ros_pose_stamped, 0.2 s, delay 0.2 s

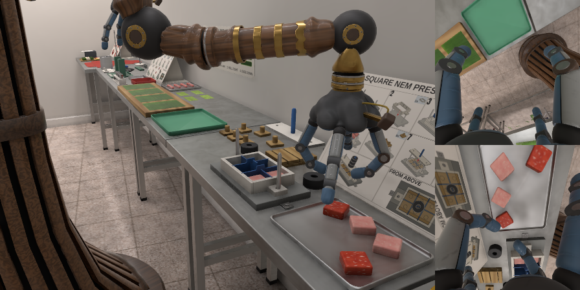R 400 -668 102, 0 0 -100, -44 90 0, 45, tips 0 -33 162, 146 0 157, 0 32 163, -146 0 158. L 425 251 326, 0 0 -100, 0 -100 0, 195, tips 0 110 179, 110 0 179, 0 -110 179, -110 0 179. Base. Camera -236 -1057 424, 59 73 -34, 77 -63 -2
right_pose: {position: {x: 0.4000, y: -0.6679, z: 0.1022}, orientation: {x: 0.223, y: -0.975, z: 0.000, w: 0.001}}
right_gripper: {position: 0.0454}
right_thumb: {thumb_x: 0.0000, thumb_y: -0.0327, thumb_z: 0.1625}
right_index: {index_x: 0.1460, index_y: 0.0002, index_z: 0.1574}
right_middle: {middle_x: -0.0003, middle_y: 0.0323, middle_z: 0.1628}
right_ring: {ring_x: -0.1460, ring_y: 0.0000, ring_z: 0.1577}
left_pose: {position: {x: 0.4248, y: 0.2506, z: 0.3256}, orientation: {x: 1.000, y: 0.000, z: -0.001, w: 0.000}}
left_gripper: {position: 0.1954}
left_thumb: {thumb_x: 0.0000, thumb_y: 0.1098, thumb_z: 0.1788}
left_index: {index_x: 0.1098, index_y: 0.0000, index_z: 0.1788}
left_middle: {middle_x: 0.0000, middle_y: -0.1098, middle_z: 0.1788}
left_ring: {ring_x: -0.1098, ring_y: 0.0000, ring_z: 0.1788}
base: {forward: 0.0000, left: 0.0000, turn_left: 0.000}

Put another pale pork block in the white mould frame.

right_pose: {position: {x: 0.3997, y: -0.6810, z: 0.0929}, orientation: {x: 0.248, y: -0.969, z: 0.002, w: -0.002}}
right_index: {index_x: 0.1460, index_y: 0.0002, index_z: 0.1573}
right_middle: {middle_x: -0.0003, middle_y: 0.0322, middle_z: 0.1628}
right_ring: {ring_x: -0.1455, ring_y: 0.0000, ring_z: 0.1577}
left_pose: {position: {x: 0.4247, y: 0.2504, z: 0.3255}, orientation: {x: 1.000, y: 0.000, z: 0.000, w: 0.000}}
base: {forward: -0.0002, left: -0.0001, turn_left: 0.000}
